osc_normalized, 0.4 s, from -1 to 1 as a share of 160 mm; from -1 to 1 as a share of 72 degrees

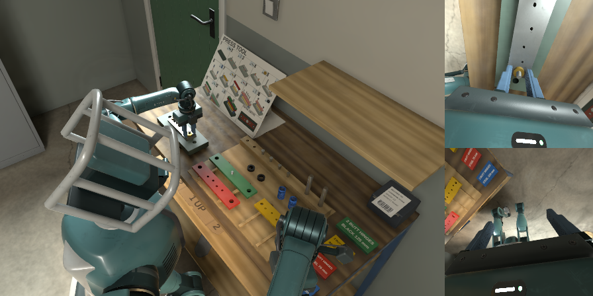R 375 -181 337, 0 0 -100, 0 -100 0, 110. L 213 611 55, 0 0 -100, 88 47 0, 29. Base. Camera 194 -481 1055, 10 70 -71, 99 -14 0

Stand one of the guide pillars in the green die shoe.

[0.000, 0.000, 0.000, 0.000, 0.000, 0.000, -1.00, 0.006, -0.003, 0.044, 0.001, 0.000, -0.003, 0.40, 0.000, 0.000, 0.000]
